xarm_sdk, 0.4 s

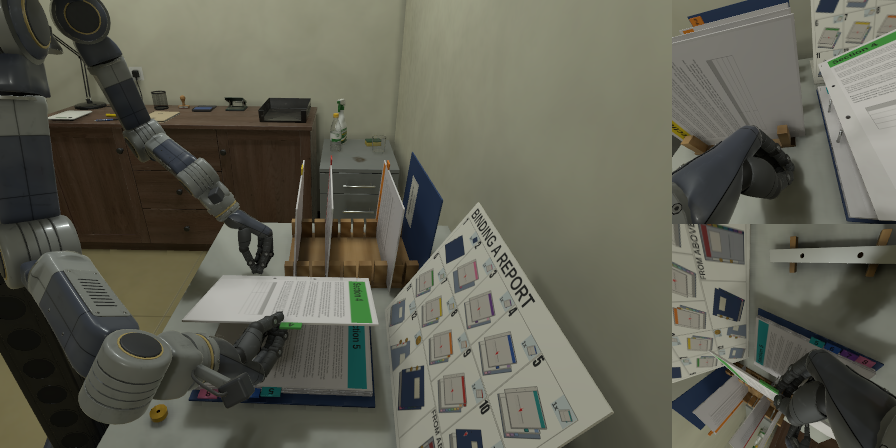R 386 -404 148, 67 74 6, 15 -5 -99, 0, tips 16 40 123, 21 54 124, 4 54 124, -13 54 122, -27 54 109. L 381 -105 49, -7 -39 -92, -99 -6 10, 0, tips 15 -42 124, 22 -51 126, 4 -49 125, -12 -51 122, -28 -53 109. Base. Camera 339 -854 561, 26 84 -48, 96 -29 1
right.set_servo_cartesian([386.5, -403.9, 148.1, -86.3, -8.5, -42.7])
right.set_gripper_position(0)
right.move_thumb(15.6, 40.1, 123.2)
right.move_index(20.9, 54.0, 124.4)
right.move_middle(4.4, 54.4, 124.1)
right.move_ring(-12.6, 53.6, 121.6)
right.move_little(-26.7, 54.2, 108.9)
left.set_servo_cartesian([381.1, -105.0, 49.5, 173.7, -22.5, -84.2])
left.set_gripper_position(0)
left.move_thumb(14.7, -41.6, 123.6)
left.move_index(21.5, -51.3, 125.5)
left.move_middle(3.8, -49.3, 125.0)
left.move_ring(-12.3, -50.9, 121.8)
left.move_little(-27.8, -52.7, 109.3)
base.move(0.0, 0.0, 0.0)

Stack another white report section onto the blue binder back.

right.set_servo_cartesian([385.2, -402.6, 126.0, -86.0, -8.6, -44.0])
right.move_thumb(18.2, 62.4, 112.7)
right.move_index(20.2, 43.5, 120.1)
right.move_middle(4.1, 49.3, 122.1)
right.move_ring(-12.3, 51.8, 120.5)
right.move_little(-27.6, 53.4, 108.7)
left.set_servo_cartesian([381.1, -104.9, 49.6, 173.8, -22.6, -84.2])
left.set_gripper_position(3)
left.move_thumb(15.4, -44.4, 123.2)
left.move_index(21.3, -49.1, 124.7)
left.move_middle(3.8, -48.8, 124.8)
left.move_ring(-12.3, -50.8, 121.8)
left.move_little(-27.7, -52.7, 109.3)
